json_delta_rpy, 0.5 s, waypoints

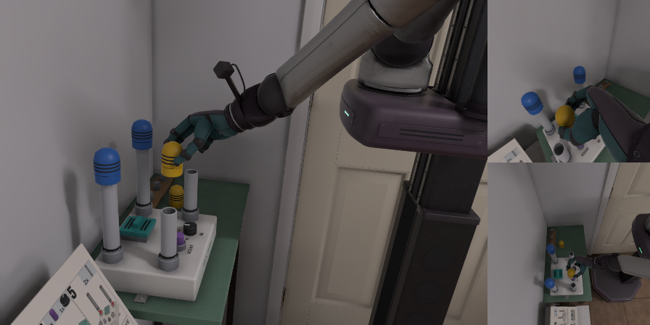R 485 148 289, 57 39 -72, 57 -82 0, 35, tips 15 21 124, 23 71 126, 6 71 125, -11 43 56, -22 42 51. Base. Camera 295 868 584, 7 -92 -38, -99 -10 8

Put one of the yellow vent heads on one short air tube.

{"arm": {"position": {"x": -6.7, "y": 45.7, "z": -48.7}, "rotation": {"roll": -0.1, "pitch": 0.0, "yaw": 2.5}, "grip": 0.21, "thumb": {"thumb_x": 2.2, "thumb_y": 25.3, "thumb_z": -6.4}, "index": {"index_x": -1.6, "index_y": -14.0, "index_z": -3.3}, "middle": {"middle_x": -0.2, "middle_y": -11.7, "middle_z": -3.3}, "ring": {"ring_x": -0.2, "ring_y": 0.3, "ring_z": -0.2}, "little": {"little_x": 0.4, "little_y": 0.0, "little_z": 0.0}}, "base": {"forward": 0.1, "left": 0.2, "turn_left": 0.0}}
